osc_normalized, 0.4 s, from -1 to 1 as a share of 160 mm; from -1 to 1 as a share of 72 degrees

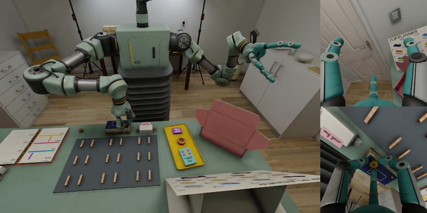R 365 -132 61, 0 0 -100, 18 -98 0, 29, tips 0 -22 147, 19 11 146, -20 11 147. L 438 488 394, 98 17 -7, 17 -98 7, 142, tips 0 82 147, 71 -41 147, -71 -41 147. Base. Camera 914 -15 627, -76 10 -64, 12 99 1

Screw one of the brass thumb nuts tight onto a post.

[0.002, 0.001, 0.003, 0.003, 0.002, 0.095, 0.59, 0.000, 0.000, 0.000, 0.000, 0.000, 0.000, 0.000, 0.000, 0.000, 0.000, 0.000, 0.000, 0.000, 0.000, 0.000, -1.00, 0.000, 0.000, 0.000, 0.000, 0.000, 0.000, 0.000, 0.000, 0.000, 0.000, 0.000, 0.000]
